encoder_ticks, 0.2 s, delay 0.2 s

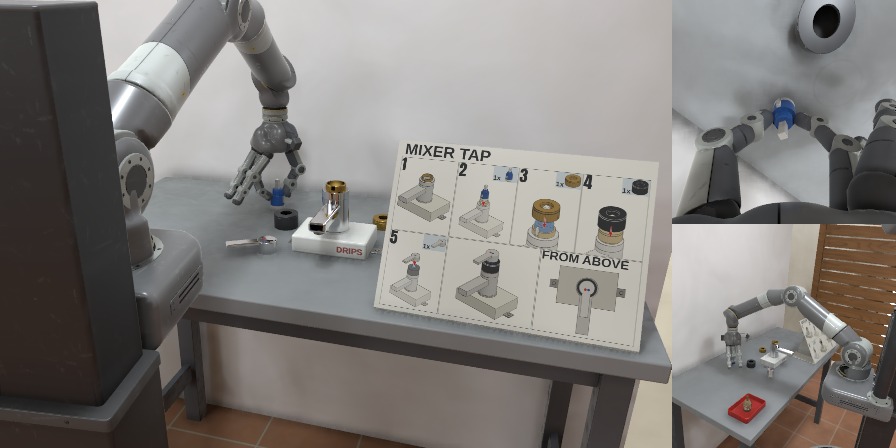R joints 10 55 11 65 -29 71 -151, 757 -56 48, 0 0 -100, -67 74 0, 27, tips 0 -27 175, 30 119 162, 0 24 177, -30 113 167. Torso joints 713. Camera -601 -402 528, 92 13 -38, 15 -99 1
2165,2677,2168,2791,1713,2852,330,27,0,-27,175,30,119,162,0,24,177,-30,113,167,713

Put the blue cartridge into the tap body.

2178,2610,2160,2830,1720,2885,359,12,0,8,158,30,106,171,0,-27,146,-30,109,169,713
